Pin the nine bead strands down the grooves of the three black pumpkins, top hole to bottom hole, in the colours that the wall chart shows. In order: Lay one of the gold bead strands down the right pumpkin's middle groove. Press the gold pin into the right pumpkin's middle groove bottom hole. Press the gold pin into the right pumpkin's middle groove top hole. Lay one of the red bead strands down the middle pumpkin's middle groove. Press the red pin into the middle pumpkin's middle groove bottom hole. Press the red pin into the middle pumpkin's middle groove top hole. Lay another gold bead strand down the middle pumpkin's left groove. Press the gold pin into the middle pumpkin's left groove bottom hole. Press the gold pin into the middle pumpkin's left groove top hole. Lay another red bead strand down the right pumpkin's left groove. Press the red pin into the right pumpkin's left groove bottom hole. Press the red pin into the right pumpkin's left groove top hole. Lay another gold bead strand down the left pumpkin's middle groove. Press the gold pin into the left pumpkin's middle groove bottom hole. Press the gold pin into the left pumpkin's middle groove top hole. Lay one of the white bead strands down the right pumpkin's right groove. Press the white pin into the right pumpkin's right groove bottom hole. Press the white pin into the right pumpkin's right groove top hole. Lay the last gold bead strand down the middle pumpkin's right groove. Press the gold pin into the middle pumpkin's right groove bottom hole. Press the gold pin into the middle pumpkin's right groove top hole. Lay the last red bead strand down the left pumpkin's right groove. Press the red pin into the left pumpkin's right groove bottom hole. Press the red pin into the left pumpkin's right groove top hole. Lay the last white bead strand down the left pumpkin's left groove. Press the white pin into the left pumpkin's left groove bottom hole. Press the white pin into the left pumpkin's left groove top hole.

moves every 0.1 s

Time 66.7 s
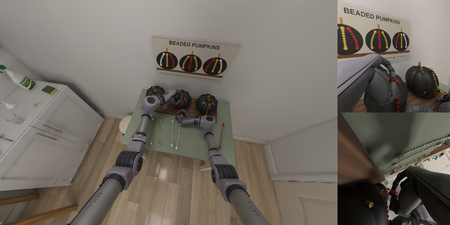C560 R515669351437482576429552453000t514535608i522556609m505545563r488543556l472540551e560639251 L521650361573569504465542416001t514465608i522443609m505455563r488457556l472459551e458628263 E500560

hold
hold
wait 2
R500500502 L500501501499501500500
R500499502500501499500 L500502502
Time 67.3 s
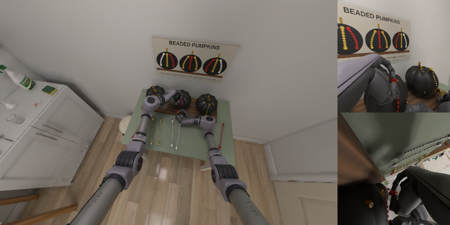C560 R515669351437482576429552453000t514535608i522556609m505545563r488543556l472540551e560639251 L521650361573569503465541416001t514465608i522443609m505455563r488457556l472459551e458627264 E500560

R500499503 L500502502
R501500503t503509496i500492496 L501503501
Rt503510496i499491495 L501503502t502492496i499508496
R501500503t503511495i499489494 Lt502490496i499509496
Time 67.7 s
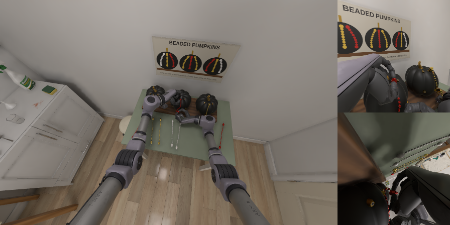C560 R515669352438483576429552454000t514536608i522556609m505545563r488543556l472540551e560639251 L521651362573569503464541416001t515465608i522443609m505455563r488457556l472459551e458626265 E500560

R501500504t503513494i499488493 L500502502t502489496i499510495
R501500504t504514493i499487492 L501502502t502490496i499509495
Lt502492497i499508496
R501500503 Lt502490496i499509495
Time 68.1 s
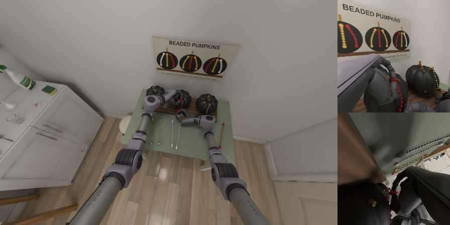C560 R516670353438483576429552453000t513536608i522556609m505545563r488543556l472540551e560638252 L521651362573569503464541416001t515465608i522443609m505455563r488457556l472459551e458626265 E500560

Lt502489495i499510494
Lt502487494i499512493
Lt503486493i499513492
Lt503485493
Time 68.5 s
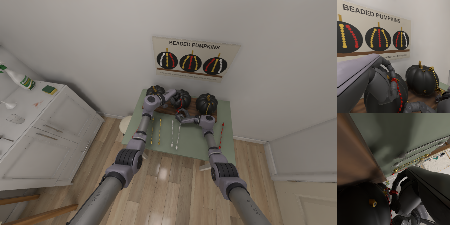C560 R516670353438483576429552453000t513536608i522556609m505545563r488543556l472540551e560638252 L521651362573569503464541416001t515465608i522444609m505455563r488457556l472459551e458626265 E500560

hold
L500500500
L500499500
L501498500t503488494i499512493
L501498500t502492496i499508495
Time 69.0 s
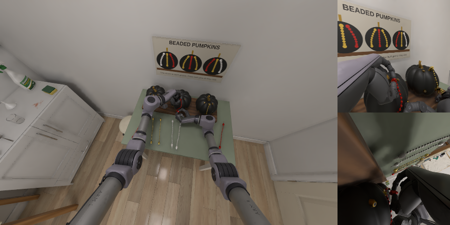C560 R516670353438483576429552453000t513537608i522556609m505545563r488543556l472540551e560638252 L521651362573569503464541416000t514465608i522443610m505455563r488457556l472459551e458626265 E500560

Lt502494497i499507496
L500498500
hold
L500499501t503493497
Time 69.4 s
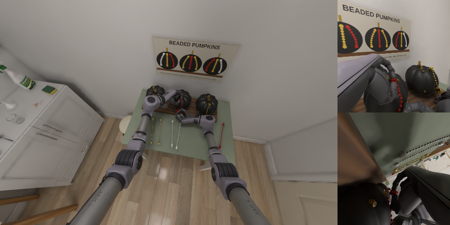C560 R516670353438483576429552453000t513537608i522556609m505545563r488543556l472540551e560638252 L521651362573569503464541416000t514465608i522443610m505455563r488457556l472459551e458626264 E500560

hold
hold
L500499502501500500500
hold
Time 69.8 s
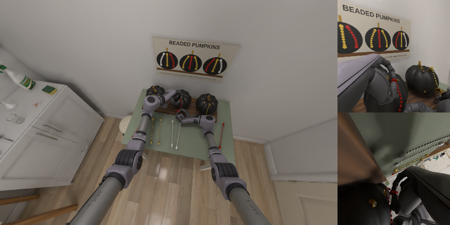C560 R516670353438483576429552453000t513537608i522556609m505545563r488543556l472540551e560638252 L521651362573569503464542416001t515465608i522443610m505455563r488457556l472459551e458626265 E500560

L500500502
L501501502
hold
L501502502
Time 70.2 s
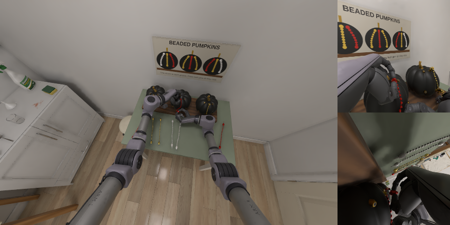C560 R516670353438483576429552453000t513537608i522556609m505545563r488543556l472540551e560638252 L521651362573568503464542416001t515465608i522443610m505455563r488457556l472459551e458626265 E500560

Lt501491496i499509496
R500499501500500500500 L500499501t501488495i499511494
L500499500t501487494
L501500500
